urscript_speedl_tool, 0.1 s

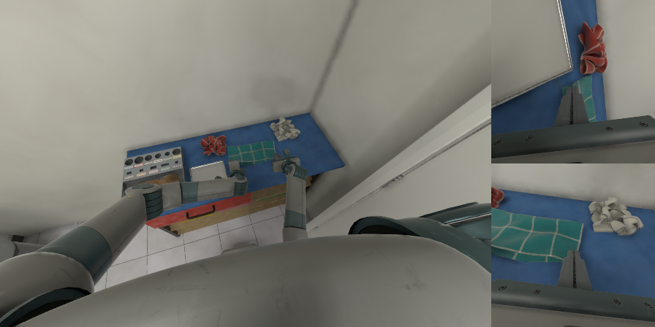R 170 806 547, -17 62 77, 98 0 22, 2. L -74 806 506, -18 57 80, -12 -82 56, 2. Base. Head -12 58. Camera 1610, 0 85 53, 100 0 0

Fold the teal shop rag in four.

speedl(in_tool([-0.020, -0.004, -0.016, 0.03, 0.01, 0.03]), a=5) # right
rq_move(251) # right
speedl(in_tool([0.000, -0.017, -0.021, -0.03, 0.00, -0.01]), a=5) # left
rq_move(254) # left
set_base([0.000, 0.000, 0.00])
set_head([0.00, 0.00])
